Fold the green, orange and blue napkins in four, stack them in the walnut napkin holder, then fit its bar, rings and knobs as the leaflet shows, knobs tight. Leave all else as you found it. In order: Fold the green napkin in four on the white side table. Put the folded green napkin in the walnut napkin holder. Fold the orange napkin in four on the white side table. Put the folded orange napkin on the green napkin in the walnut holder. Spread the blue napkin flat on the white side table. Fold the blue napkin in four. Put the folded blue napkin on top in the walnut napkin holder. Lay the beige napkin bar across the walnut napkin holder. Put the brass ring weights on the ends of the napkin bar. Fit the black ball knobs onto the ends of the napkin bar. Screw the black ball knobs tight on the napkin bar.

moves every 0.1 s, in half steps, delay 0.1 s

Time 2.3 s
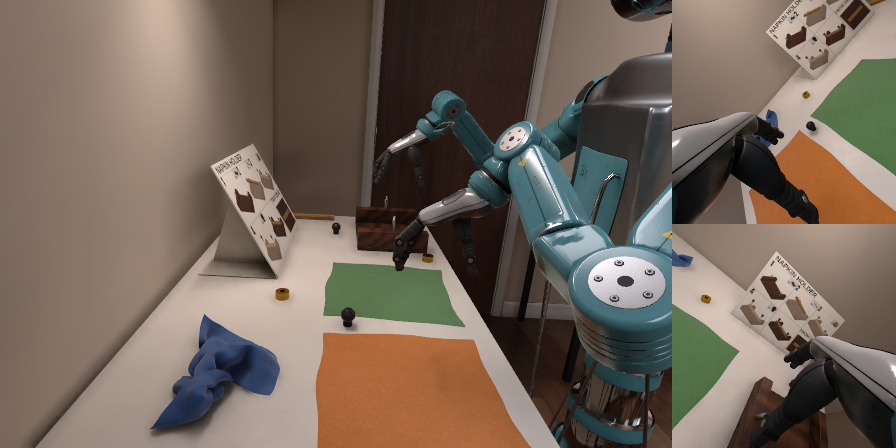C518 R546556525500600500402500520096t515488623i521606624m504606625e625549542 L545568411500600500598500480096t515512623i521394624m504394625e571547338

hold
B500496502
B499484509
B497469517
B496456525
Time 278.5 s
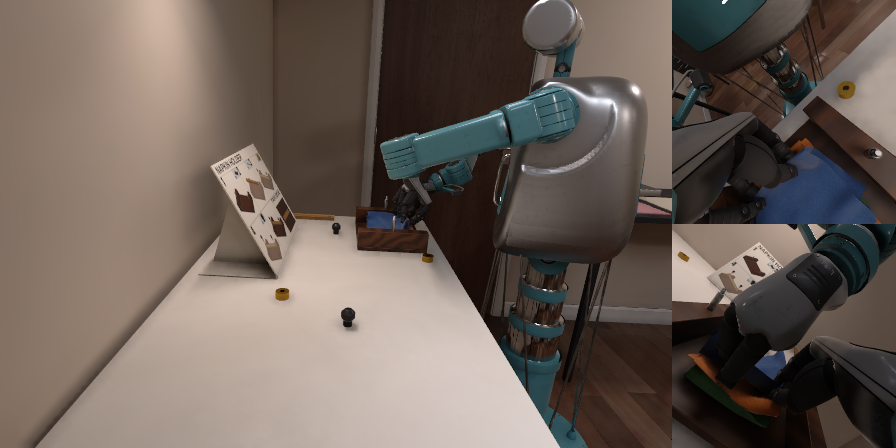C518 R558593577462593501407462503003t515536624i520553625m504555625e633538637 L560593558462593501407462504004t514464624i521447626m504442625e542535493

Rt500493501i501509500m500508500 Lt500507500i500489500
Rt500498500i500503499 Lt500502500
hold
Ri500499500 Li500501500
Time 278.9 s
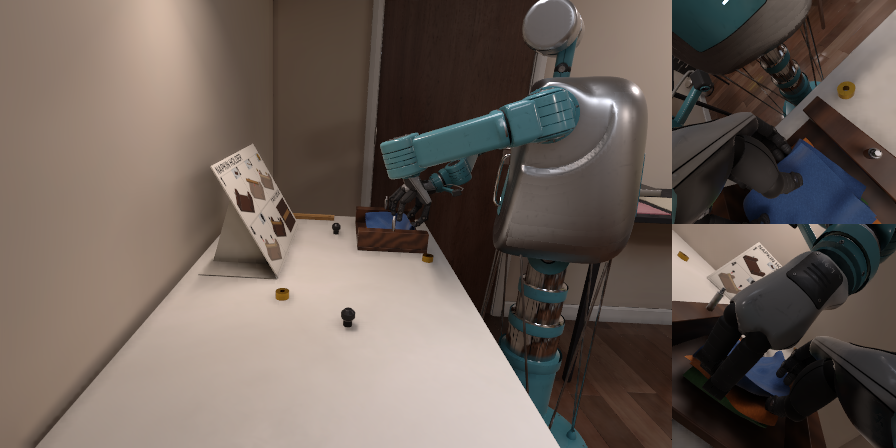C518 R558593577462593501407462503030t515524624i521570625m504569625e633538637 L560593558462593502407462504031t515476624i521430626m504430625e542535493

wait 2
R500498500 L500498500
R500496500
R500494500 L500496500
R502490500 L500488500
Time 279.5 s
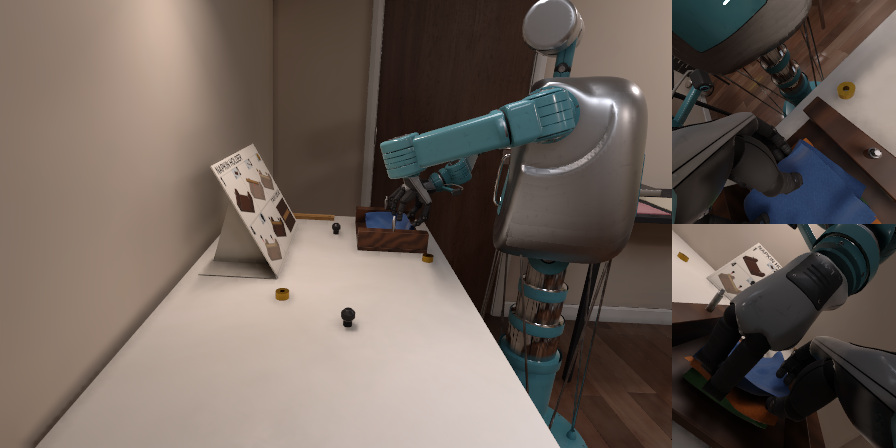C518 R558593577462593501407462503030t515524624i521569625m504569625e633537638 L560593558462593502407462504030t515476624i521431626m504430625e542535493

R502480500500500498500 L502480500
R496466500500500496500 L496466500500500496500
R486452501501500494500 L486452501501498492500
R478444502499502490500e476450502 L474444499501494490500
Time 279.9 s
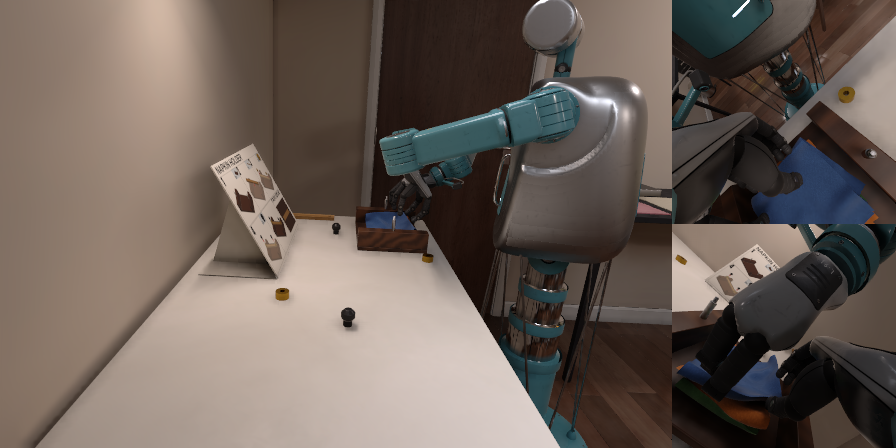C518 R558587577464593501407464503030t515524624i521569625m504569625e633535638 L559587558464593502407464504030t515476624i521431626m504430625e541533493

R475442506499502486500e474442501 L468444499501486488500
R481450512499504486500e482448502 L468452499503472488500
R490464517499506488500 L472464499505460490500
R500476522499506490500 L476476498509448493500
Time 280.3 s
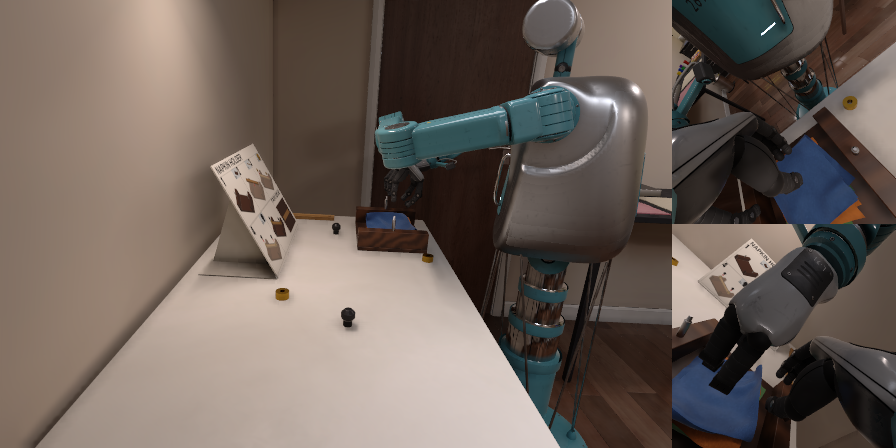C518 R554576579473596501404473506030t515524624i521569625m504569625e628524639 L553576558472596499405472489030t515476624i521431626m504430625e539528490

R508486525499508492500 L480486496509440495500
R512488525499508492500 L482490494508436497500e495500449
R513490527499508492500 L482490494510434497500e495498449
R513490527499508492500 L482490496510434497500e497498447
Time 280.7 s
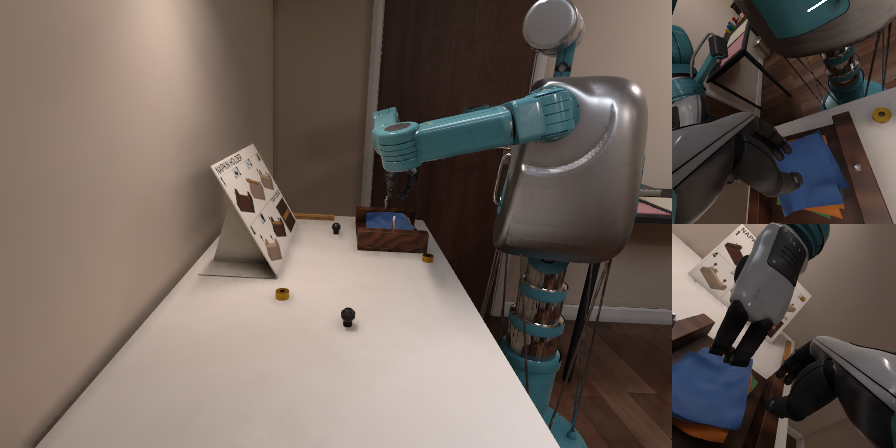C518 R556573584479598502403479511030t515524624i521569625m504569625e630520641 L549573557477597494418477447030t515476624i521431626m504430625e538528481

R513492527499508494500 L482492494509436495500
R513492527499508494500 L482492494508436497500
R513494527499510492500 L482494494510434497500
R513494527499510492500 L482496494510434497500
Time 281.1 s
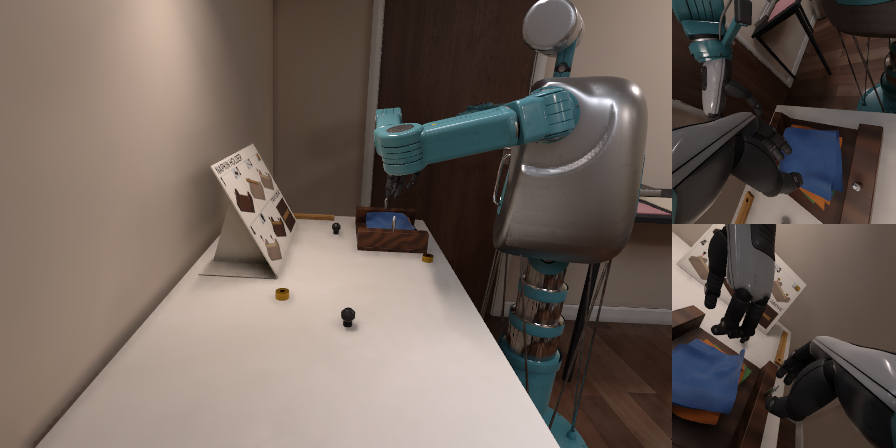C518 R559571591485599501403485519030t515524624i521569625m504569625e634517644 L545571556484598491458485411030t515476624i521431626m504430625e538528469

R511498527499508492500e513484509 L482498494509434495500
R511500529499508492500 L482500494509434495500
R513502527499508492500 L482500494510434497500
R513502527499508494500 L482502494510434497500
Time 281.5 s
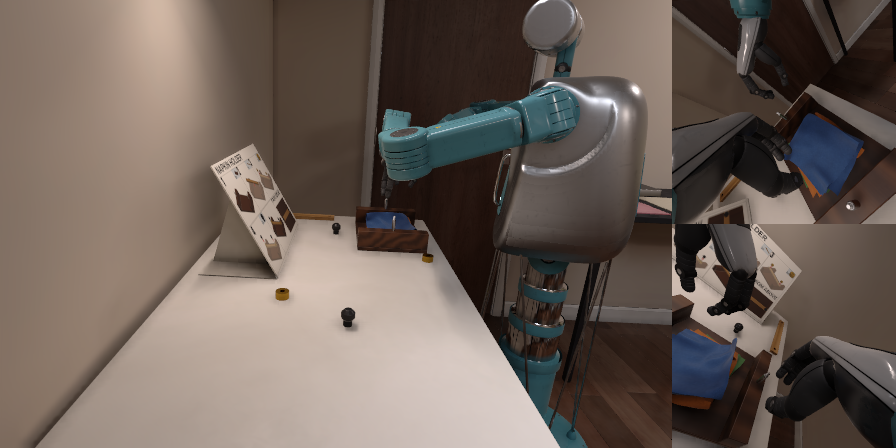C518 R562571596490600501403490524030t515524624i521569625m504569625e636515646 L542571555491599491499491400030t515476624i521431626m504430625e538530464

R513500527499508494500 L482502494508436497500
R513502527499510492500 L483502492508436497500
R513502527499510492500 L483502492508434497500
R512502525499508494500 L484502494508438497500
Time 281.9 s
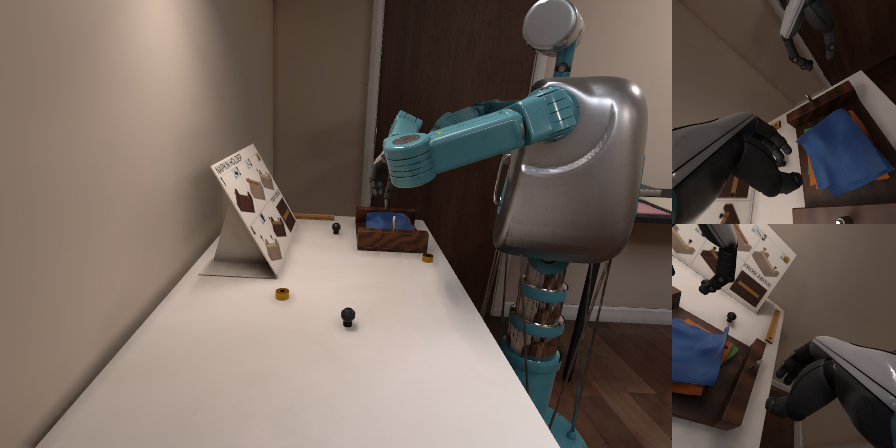C518 R565571602496600500405496531030t515524624i521569625m504569625e641514648 L538571553498600496551498414030t515476624i521431626m504430625e540534462

R510502523501506494500 L488502497508448497500
R508502517501504494500 L490502497506460499500
R505500511 L492502495504472500500
R504500504498502498500 L496500498502486500500
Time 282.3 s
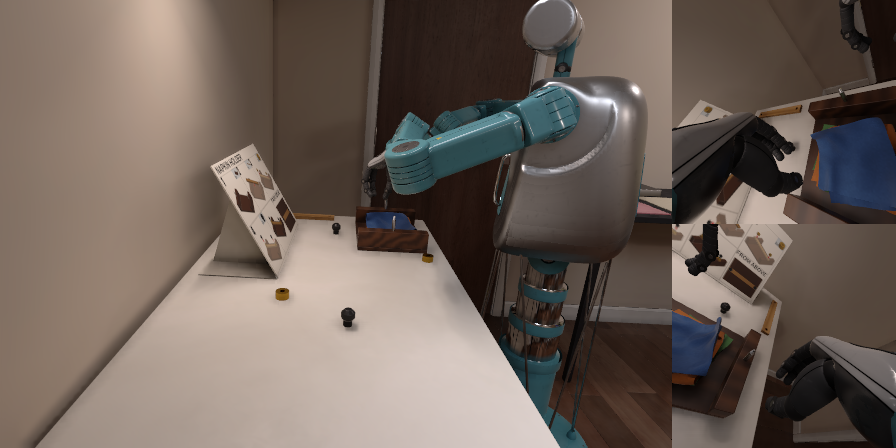C518 R567572606500600500406500534030t515524624i521569625m504569625e643513649 L536572552500600500575500434030t515476624i521431626m504430625e541537465

R502500502
hold
hold
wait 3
L502500500
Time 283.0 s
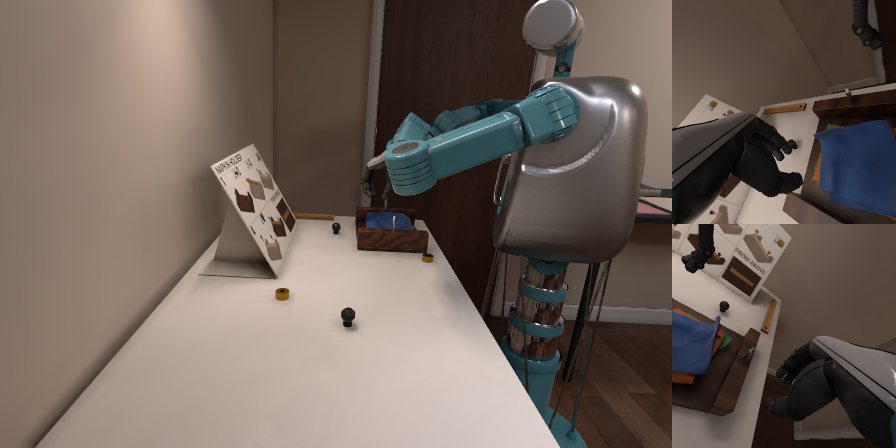C518 R568572606500600499406500535030t515524624i521569625m504569625e643513649 L536572552500600500576501435030t515476624i521431626m504430625e541537465

hold
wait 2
B500500501
B503499508
B506497519
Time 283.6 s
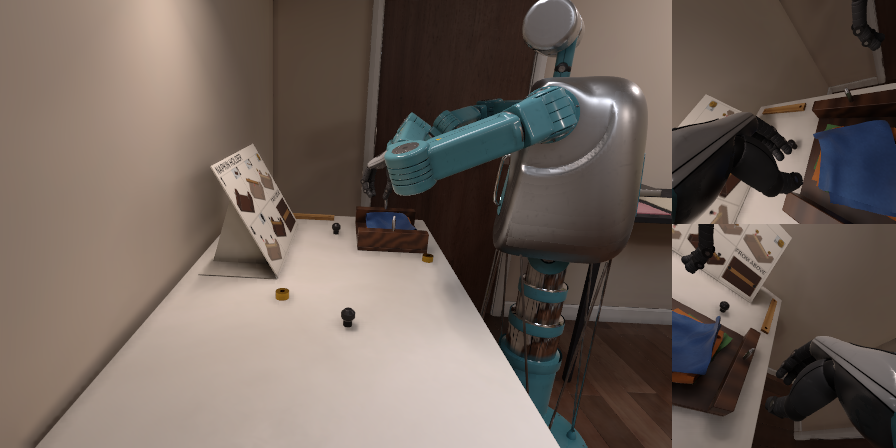C518 R567572606500600499406500535030t515524624i521569625m504569625e643513649 L536572552500600500576501435030t515476624i521431626m504430625e541537465

L498500502 B510494531
B514492542
B518491552
B521490560
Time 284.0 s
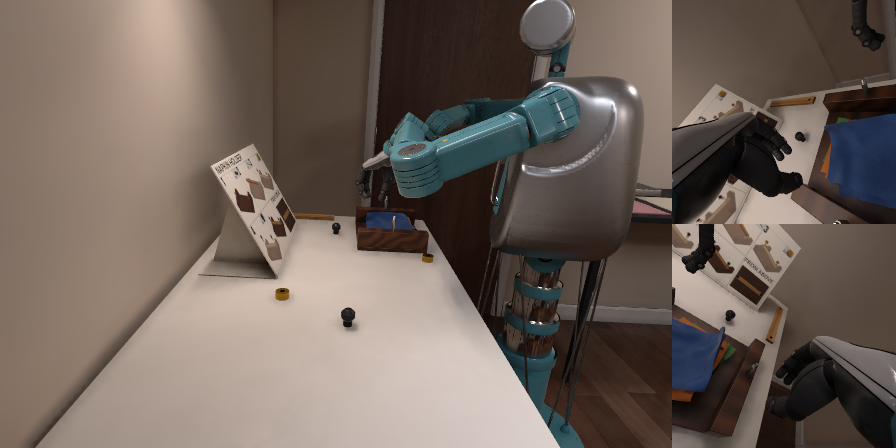C518 R558572602500600500404500526030t515524624i521569625m504569625e629513652 L531571546500600500581501442030t515476624i521431626m504430625e544537459

B523488567
B525488571
B526488574
B526487576
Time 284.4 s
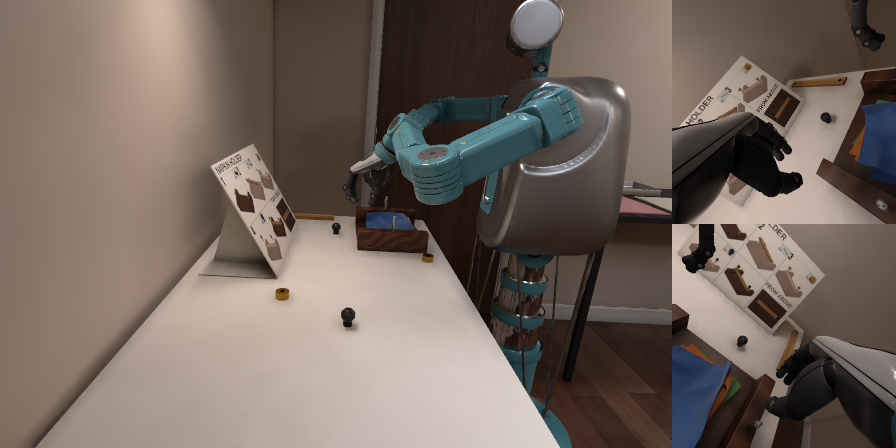C518 R534572589500600500400501503030t515524624i521569625m504569625e587513652 L521571528499600500592501462030t515476624i521431626m504430625e554537445

B526487576
B525488572
B523489567
B521490561
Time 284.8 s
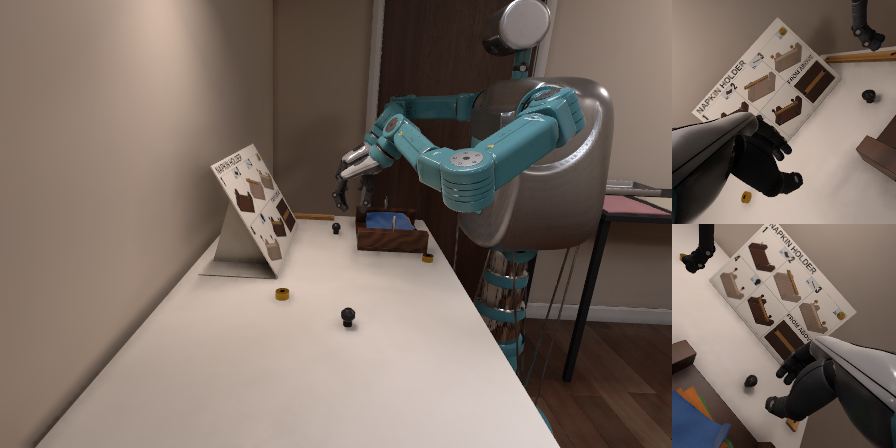C518 R514572570501600500402501481030t515524624i521569625m504569625e552513644 L515571508499600500599501484030t515476624i521431626m504430625e567537435

R500500498500500502500 B518491554
R500500500 B515492545
B511494534
B507496522
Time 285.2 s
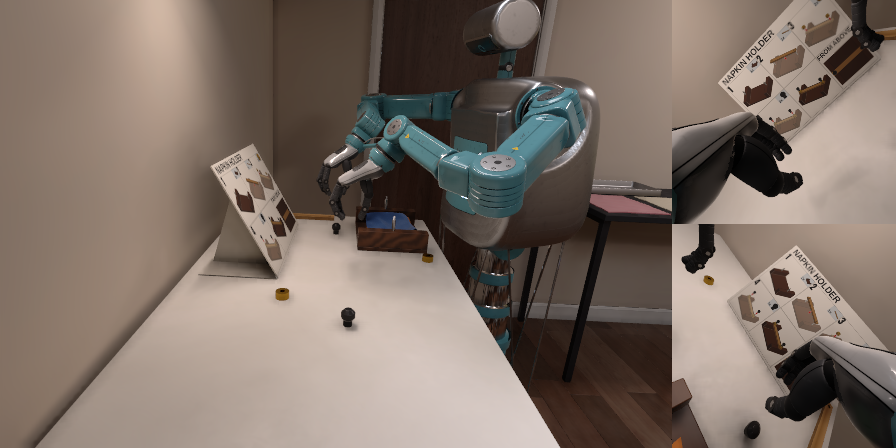C518 R503572556500600500406500467030t515524624i521569625m504569625e534513637 L514571494499600500600501498030t515476624i521431626m504430625e574537430

B504498510
hold
hold
hold
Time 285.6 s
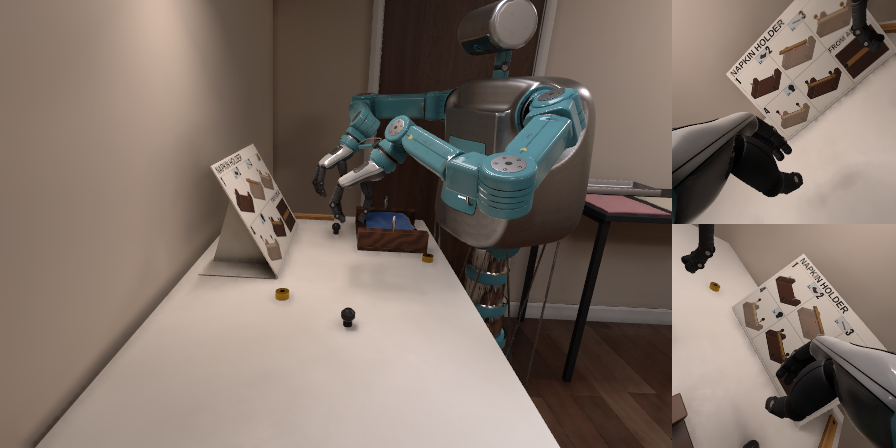C518 R501572552500600500407500463030t515524624i521569625m504569625e528513634 L514571491500600500600500503030t515476624i521431626m504430625e576537429

hold
L500500500
hold
hold
R497500512500494500500t500496500i500504500m500504500 L502496496
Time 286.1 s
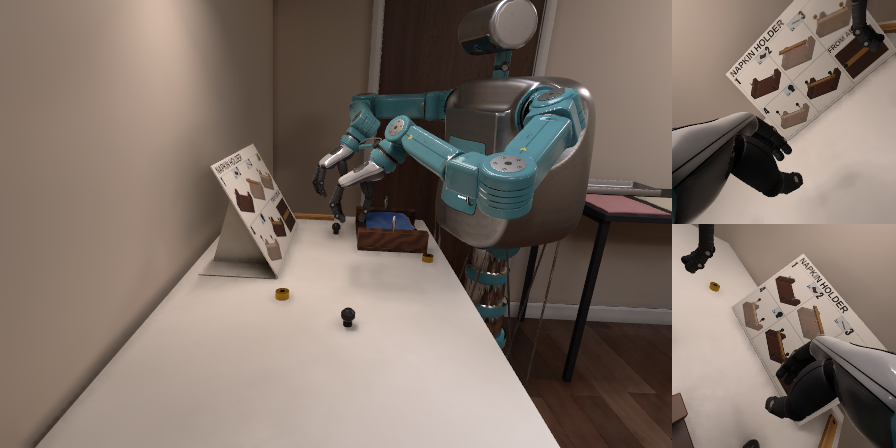C518 R501572552500600500407500463030t515524624i521569625m504569625e529513634 L514571491499600500600501502030t515476624i521431626m504430625e576537429

R493502527500486500500t500494500i500506500m500506500 L503492490500498500500
R489506549500476500500 L506488480500496500500
R485510569500466500500 L511486473500494500500
R479520588500456500500 L516486463500494500500
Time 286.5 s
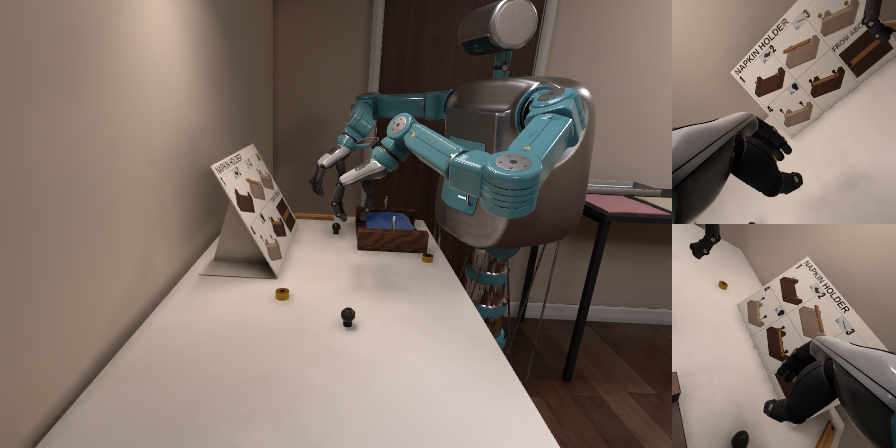C518 R499573561500600500415500448041t515519624i521575625m504575625e535513645 L515569487499600500600501505030t515476624i521431626m504430625e578535427

R474526598498450500500 L518486458500494500500
R471530594498452500500e553484557 L516490455500492500500
R469528587500454500500e537486536 L514496457500492498500
R466528581500456500500e522498520 L514500459500494498500
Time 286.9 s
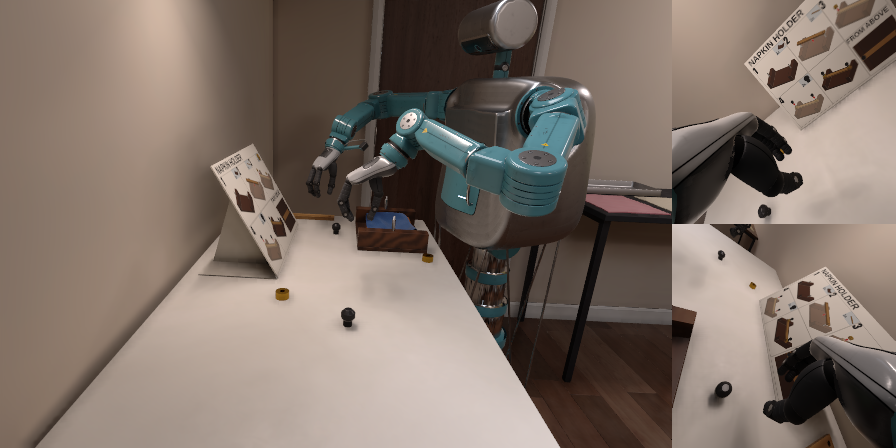C518 R493579581500600499438500422042t515518624i521575625m504575625e547511658 L519567478500600500599500510030t515476624i521431626m504430625e585533421

R464532577500458500500e511514509 L514500459498494500500
R461534574500456502500e500532498 L516502459498494500500
R453538574500452502500e487544485 L516506457500492500500
R443540571498450500500e467544463 L516512457500492500500
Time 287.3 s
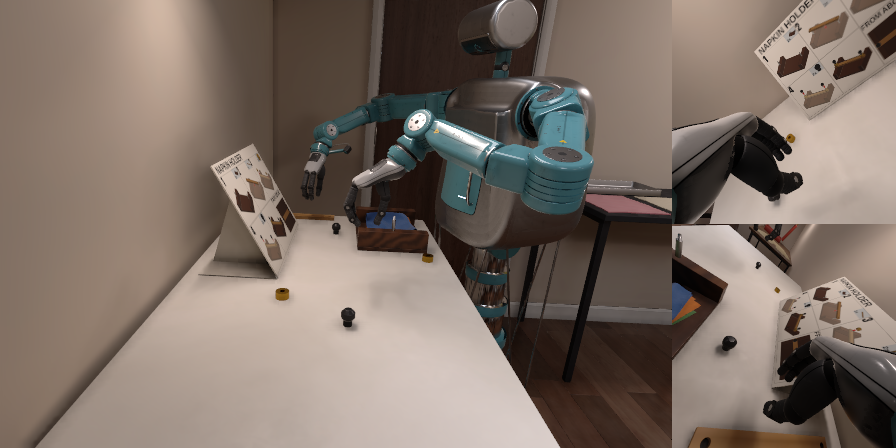C518 R486585596500600499462499408042t515518624i521575625m504575625e548514659 L521567470499600500599501514030t515476624i521431626m504430625e591531418

R440538558498454500500 L514516461500494498500
R444532543500460502500 L509516471500494498500
R457524528502472502500 L508516481
R470514515502482502500 L505512488500498500500
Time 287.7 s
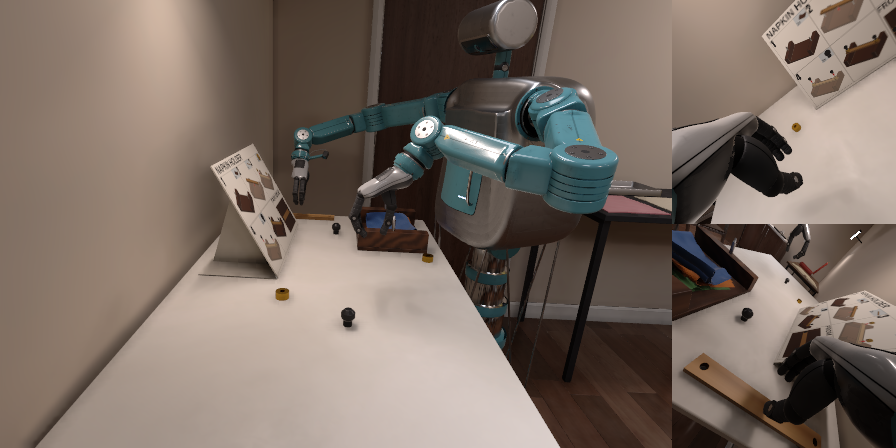C518 R474593607500600497492497400042t515518624i521575625m504575625e539523649 L524570463500600500598500519030t515476624i521431626m504430625e598529414

R485506507
hold
hold
R500500502500500500500
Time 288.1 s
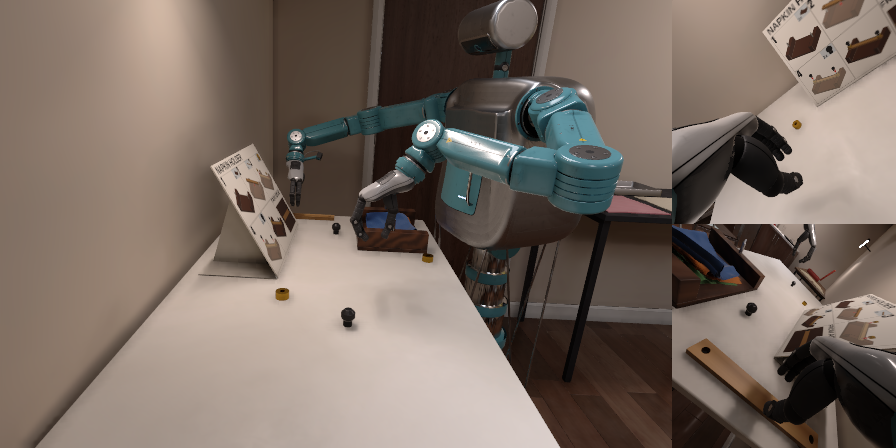C518 R472594609500600498498498400042t515518624i521575625m504575625e535525642 L525572462500600500598500520030t515476624i521431626m504430625e600529414

hold
R498502500
R500508500
R500516500
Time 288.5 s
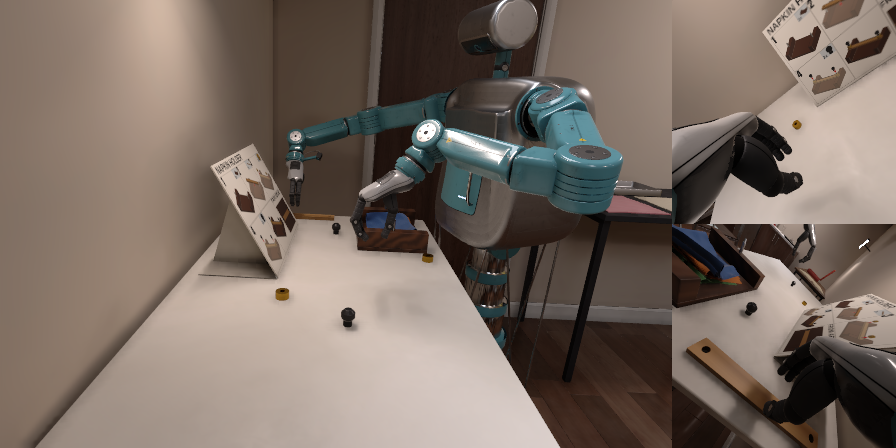C518 R471594609500600498498498400042t515518624i521575625m504575625e535525642 L524572462500600500598500520030t515476624i521431626m504430625e600529414

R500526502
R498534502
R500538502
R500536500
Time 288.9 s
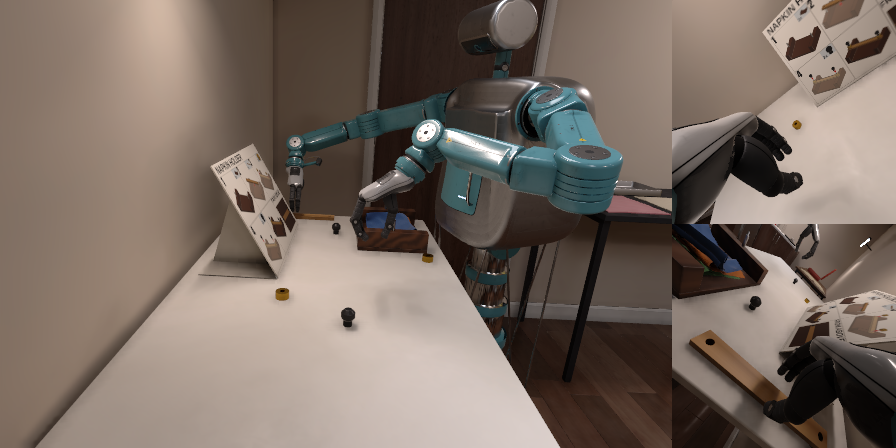C518 R471600609500600498498498400042t515518624i521575625m504575625e534528639 L524572462500600500598500520030t515476624i521431626m504430625e600529414

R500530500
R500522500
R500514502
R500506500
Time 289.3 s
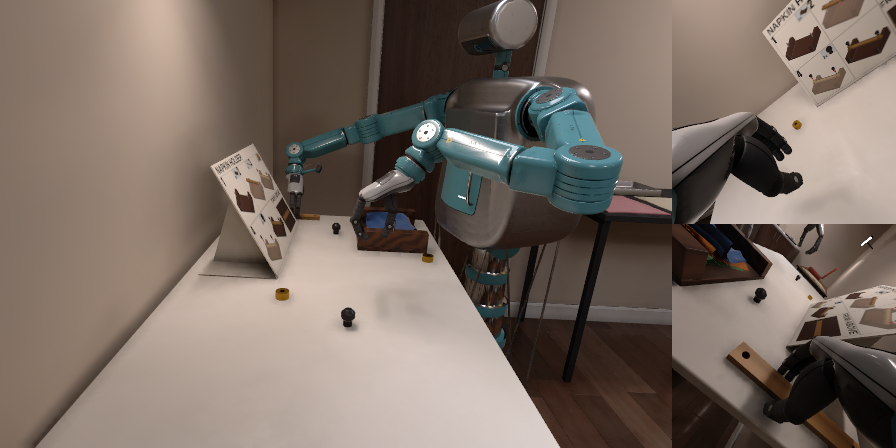C518 R471606609500600498498498400042t515518624i521575625m504575625e533532636 L524572462500600500598500520030t515476624i521431626m504430625e600529414

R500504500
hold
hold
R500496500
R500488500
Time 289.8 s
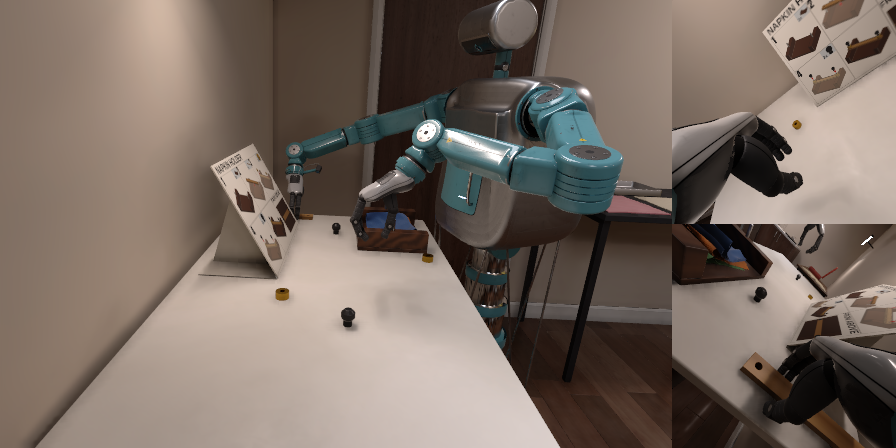C518 R471606609500600498498498400042t515518624i521575625m504575625e533532635 L525572462500600500598500520030t515476624i521431626m504430625e600529414

R500472500
R500460500
R500454500e506468525
R500456500
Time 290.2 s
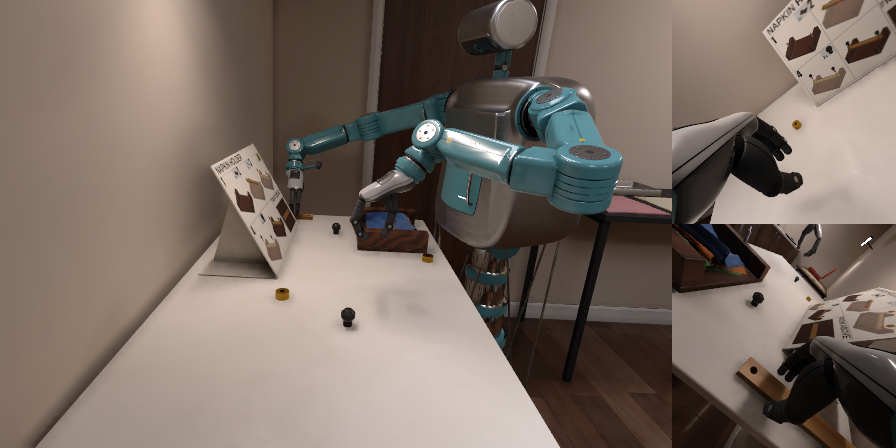C518 R471601609500600498498498400042t515518624i521575625m504575625e534530639 L524572462500600500598500520030t515476624i521431626m504430625e600529414

R500466500
R500478502
R500490500
R500496500
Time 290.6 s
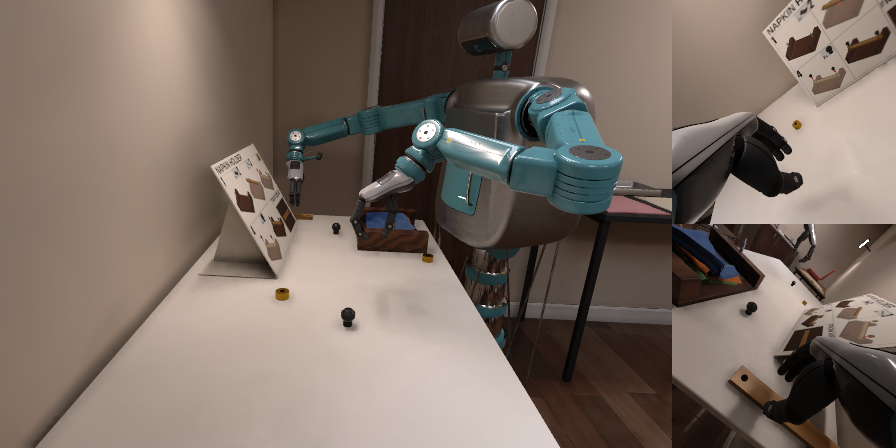C518 R471593609500600498498498400042t515518624i521575625m504575625e535525642 L524572462500600500598500520030t515476624i521431626m504430625e600529414

hold
hold
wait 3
R500500502
hold
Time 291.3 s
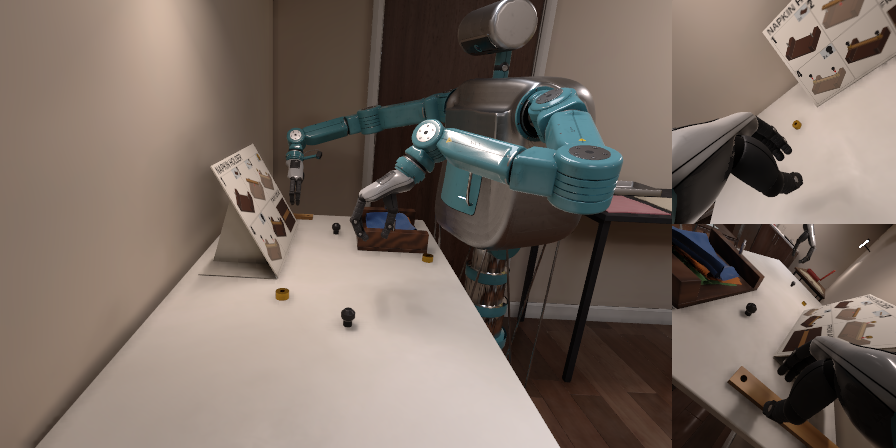C518 R471593609500600498498498400042t515518624i521575625m504575625e535525642 L524572462500600500598500520030t515476624i521431626m504430625e600529414

hold
hold
R496506498
R494514495
R492526495
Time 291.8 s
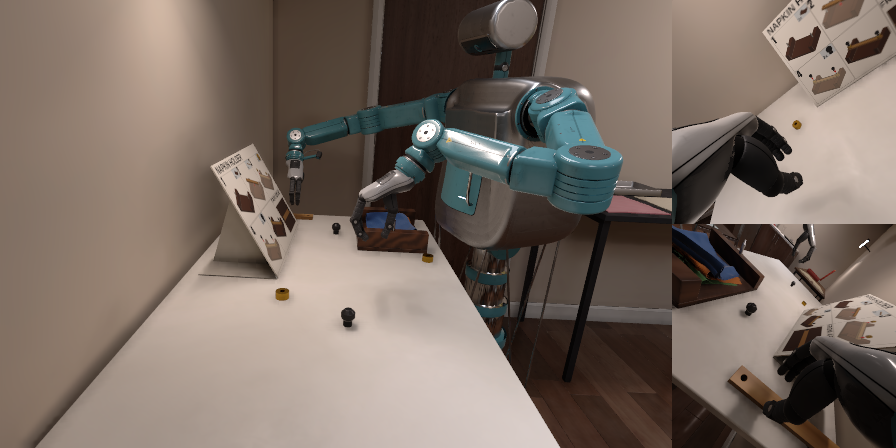C518 R471593609500600498498498400042t515518624i521575625m504575625e535525642 L524572462500600500598500520030t515476624i521431626m504430625e600529414

R490536495
R492542497500498500500
R494540497
R496534498
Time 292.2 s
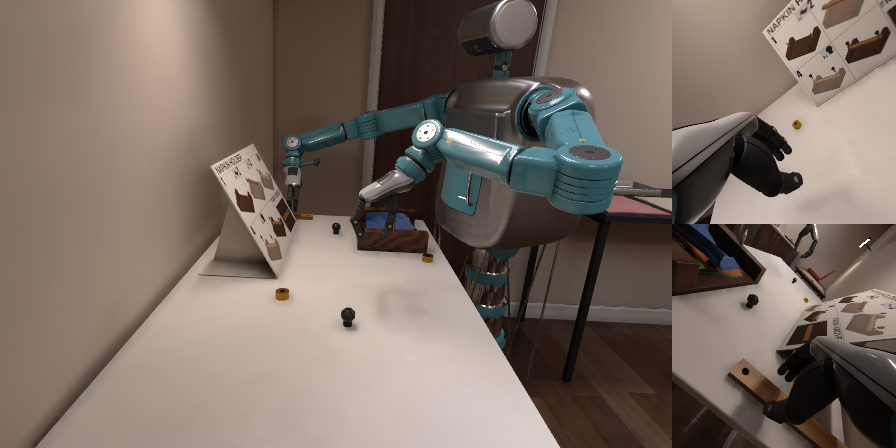C518 R469600609500600498498498400042t515518624i521575625m504575625e532530635 L524572462500600500598500520030t515476624i521431626m504430625e600529414

R498526500
R500516500
R500508500
hold
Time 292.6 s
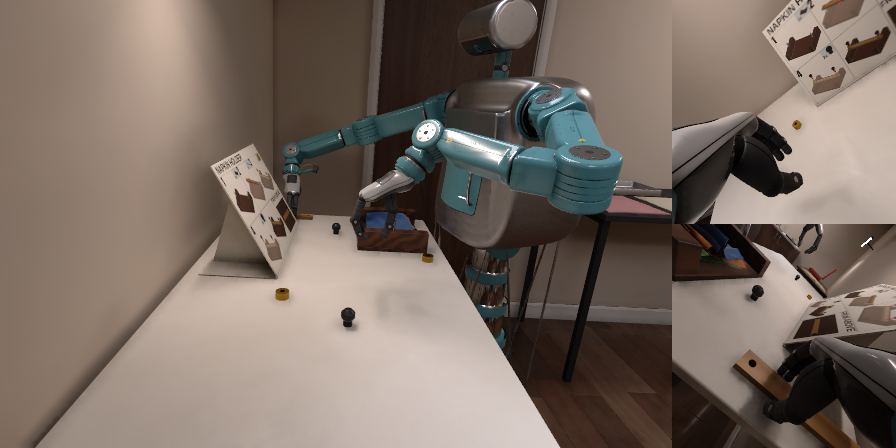C518 R469606608500600498498498400042t515518624i521575625m504575625e531533629 L524572462500600500598500520030t515476624i521431626m504430625e600529414

hold
hold
Rt500507500i500494500m500494500
Rt500512500i500489500m500489500
Rt500513500i500488500m500488500
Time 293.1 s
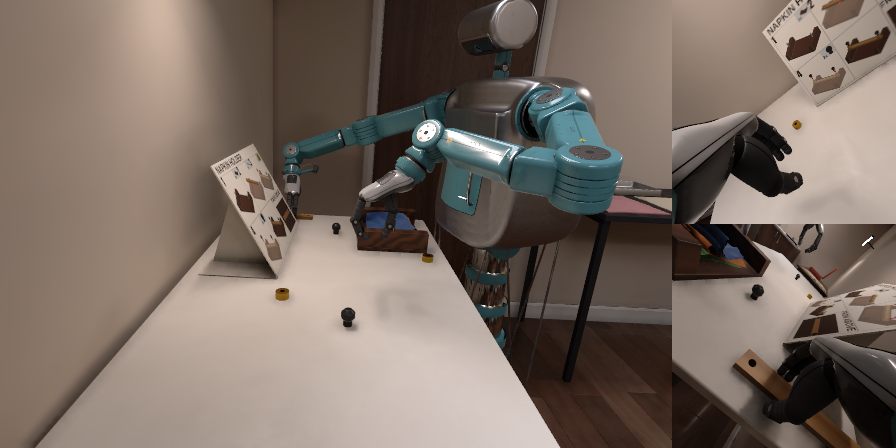C518 R469606608500600498498498400041t515518624i521574625m504575625e531533629 L525572462500600500598500520030t515476624i521431626m504430625e600529414

Rt500505499i500498499m500499499
Rt501515496i499493497m500497498
Rt502528491i499486495m500494497
Rt503534487i499480493m501490496
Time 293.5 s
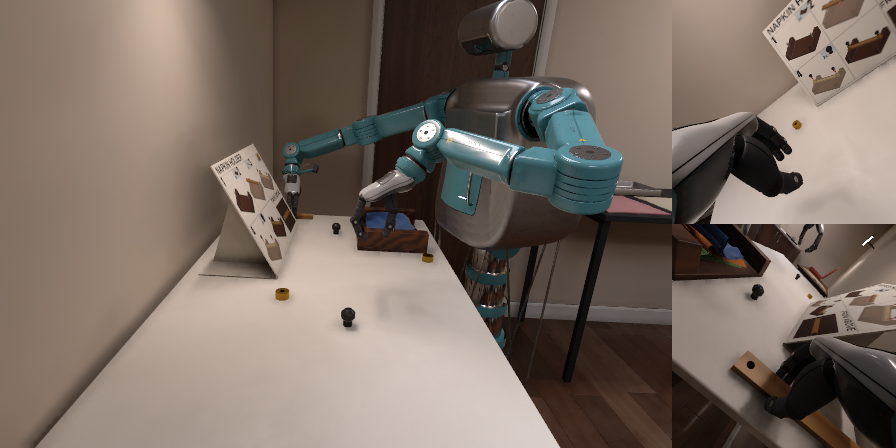C518 R469606609500600498498498400029t515524625i521567625m504568625e531533629 L525572462500600500598500520030t515476624i521431626m504430625e600529414

Rt503532488m501489496
R500502498i499478493m501488496
R500498498500500502500
R500492498500500504500
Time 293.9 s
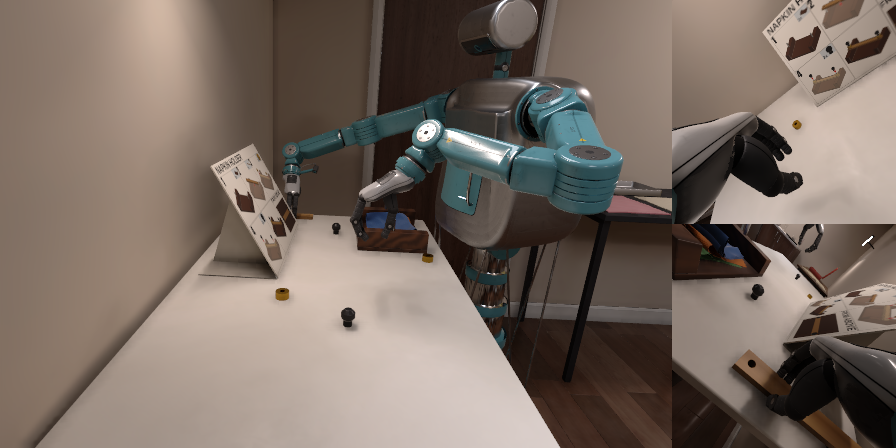C518 R469606608500600498498498400026t515526624i521567625m504568625e531533630 L524572462500600500598500520030t515476624i521431626m504430625e600529414

R502484500499500506500
R508478501499502508500 L500498500
R518474500499506508500 L500496500
R537474496499512506500e544466581 L500494498
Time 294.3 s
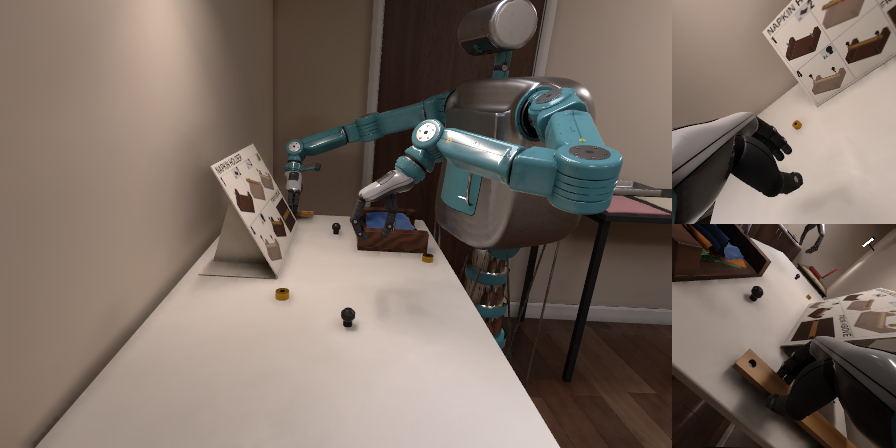C518 R470603608495600498497498400026t515526624i521567625m504568625e534531637 L524571462500600500598500520030t515476624i521431626m504430625e600529414

R557474490501518506500 L500490498
R576476481500524504500 L503486494
R591476469498528502500 L503484492
R595474455498530500500 L501484488
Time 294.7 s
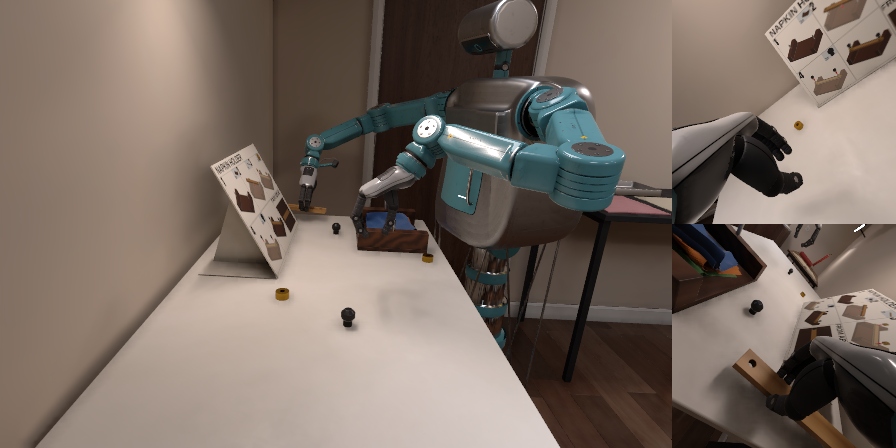C518 R482597606491600501482499402026t515526624i521567625m504568625e545523655 L525569461500600500598500520030t515476624i521431626m504430625e600528413

R592472443498532498500 L503488486
R581472434498532498500 L504490484
R570472426498530498500 L504492482
R558472419498530498500 L502494482
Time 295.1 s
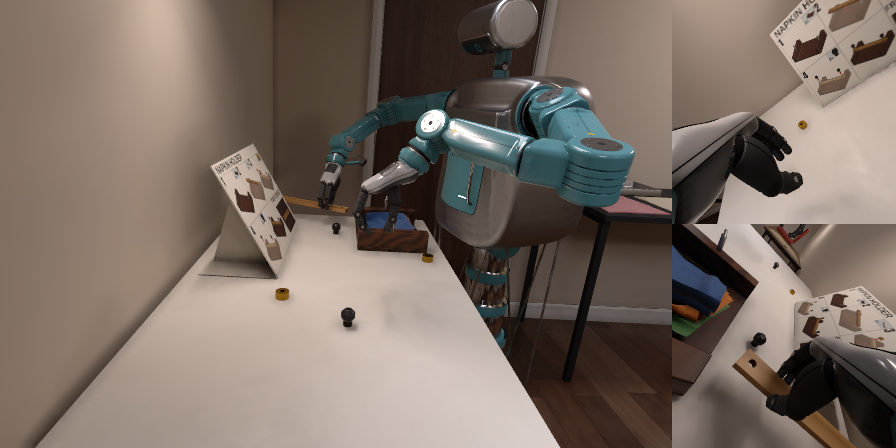C518 R502591591492600502458499409026t515526624i521567625m504568625e556516665 L525566457500600500598500520030t515476624i521431626m504430625e603526412

R551472411500532500500 L504498480
R542472404500534500500 L504500480
R532470401498536502500 L504500480
R524470398498534502500 L504502480
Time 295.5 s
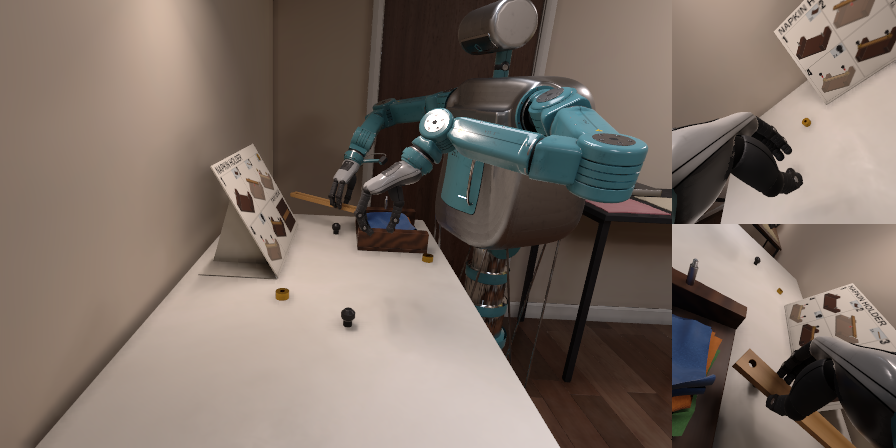C518 R511586574493600504440499420026t515526624i521567625m504568625e551519661 L526566454500600500598500520030t515476624i521431626m504430625e605524411

R518472395500534500500 L504504478
R515474393500534500500 L504504478
R509476392500534500500 L504506480
R504476394500534500500e441520362 L504508480
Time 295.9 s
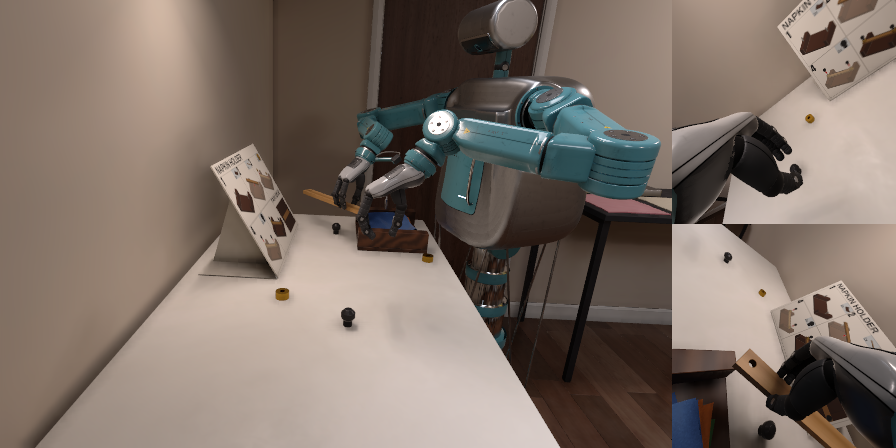C518 R514580551494600505422498438026t515526624i521567625m504568625e535527641 L527566449500600500598500520030t515476624i521431626m504430625e609522410

R500476394500534500500e454510357 L504508482
R497478391500532500500e466494356 L506508482
R493482391500532502500e480490357 L506512484
R492486397500532502500e495492367 L503514486
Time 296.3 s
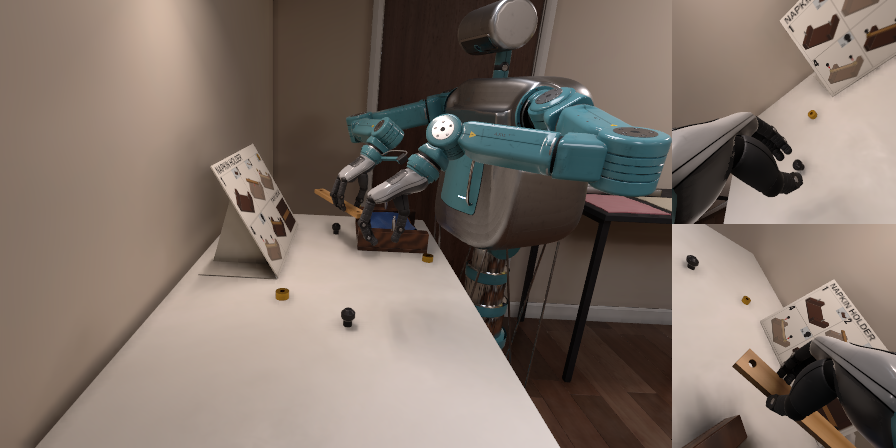C518 R514575528496600506409499459026t515526624i521567625m504568625e525529612 L528568446500600500598500520030t515476624i521431626m504430625e612521409

R491490409500528500500 L501512488
R489494427500522500500 L501510492
R493498449500516502500 L502508496
R495500469500510502500 L500504498
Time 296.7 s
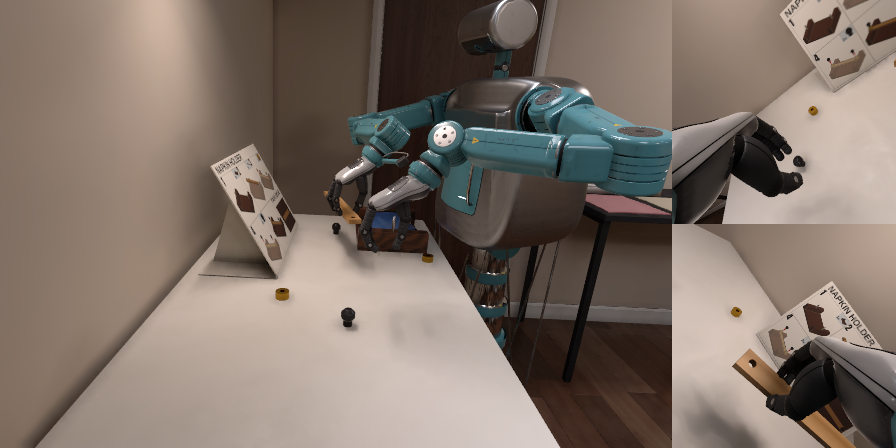C518 R512573510497600507403499478026t515526624i521567625m504568625e525528587 L528571443500600500598500520030t515476624i521431626m504430625e614521409

R497500486 L500502500
hold
hold
hold
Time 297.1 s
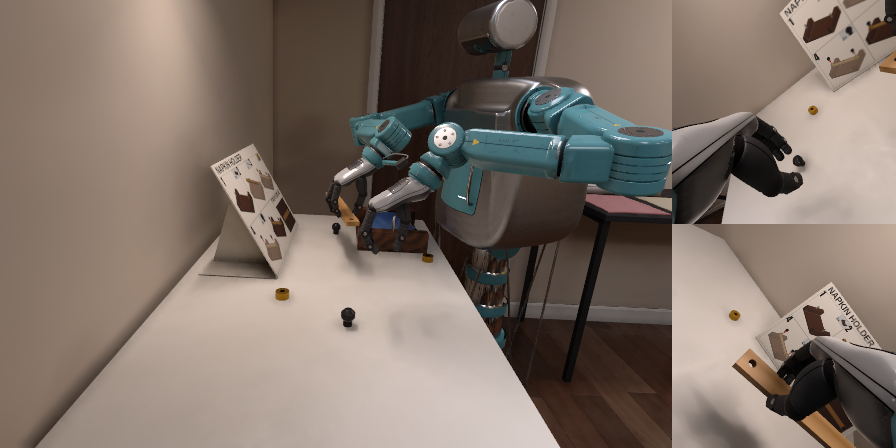C518 R511573507497600507402499481026t515526624i521567625m504568625e526528582 L528571443500600500598500520030t515476624i521431626m504430625e614521409

B498499498
B489496491
B475492480
B461488469
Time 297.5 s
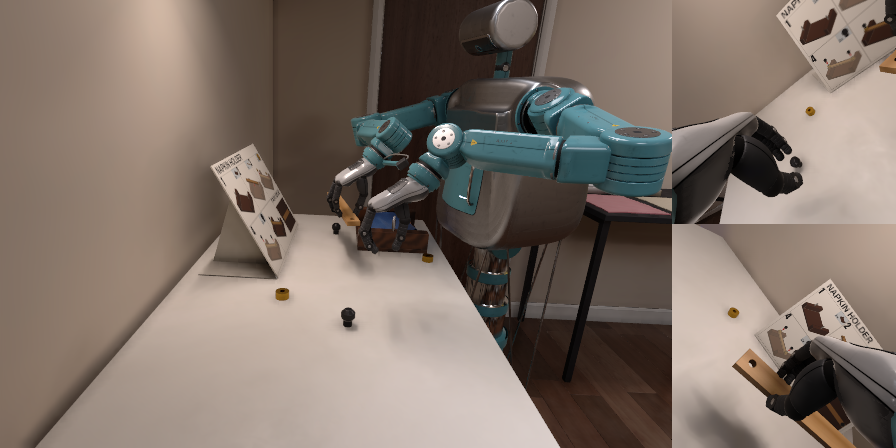C518 R513574511497600507402499482026t515526624i521567625m504568625e528528584 L528572446501600500598499518030t515476624i521431626m504430625e615521410

B451485462
B447484458
B448484458
B452485462
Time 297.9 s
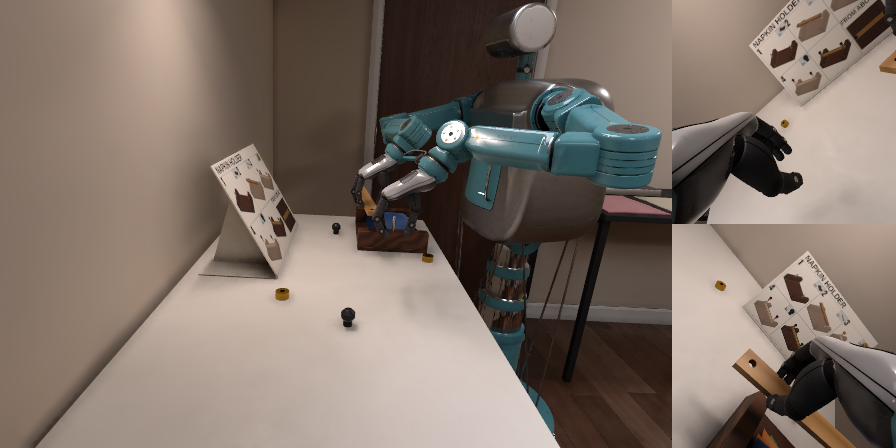C518 R530573535498600507400498494026t515526624i521567625m504568625e552528604 L538571469500600500600500506030t515476624i521431626m504430625e618521421

B461488469
B474492479
B489496490
hold
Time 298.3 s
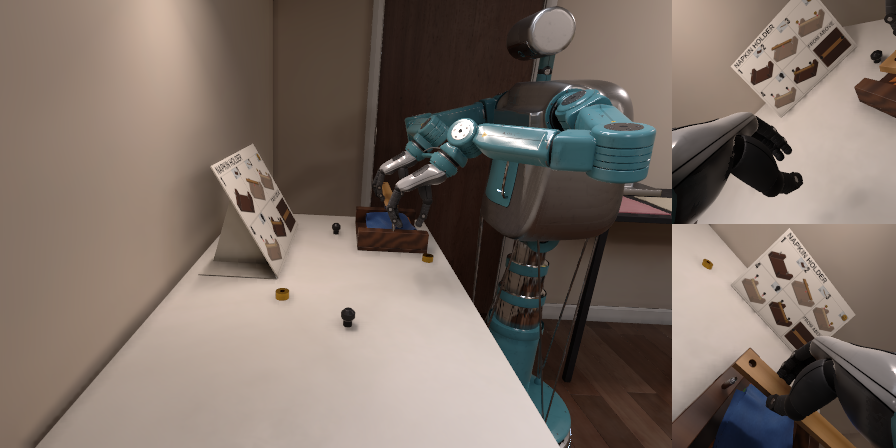C518 R545573551498600507400498503026t515526624i521567625m504568625e575528620 L547571484500600500600500497030t515476624i521431626m504430625e623521431

hold
hold
hold
hold
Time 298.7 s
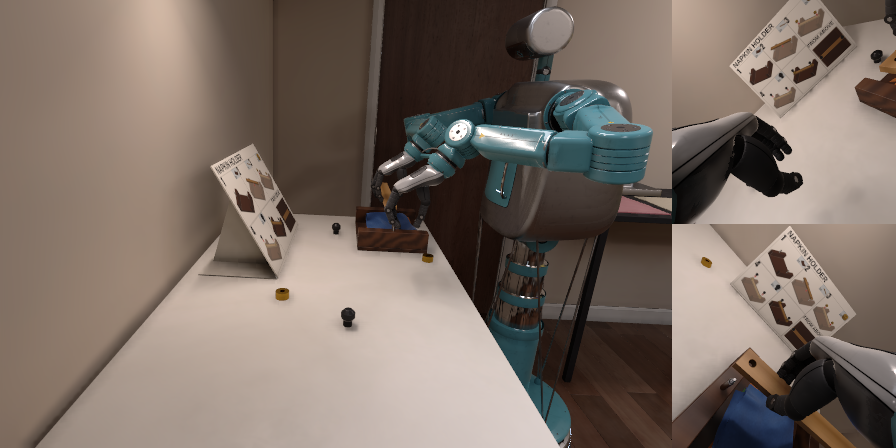C518 R543574550499600508400498503026t515526624i521567625m504568625e574528619 L546571484500600500600500497030t515476624i521431626m504430625e622521431

hold
R504506500
R510512501498500500500
R514520501496502500500
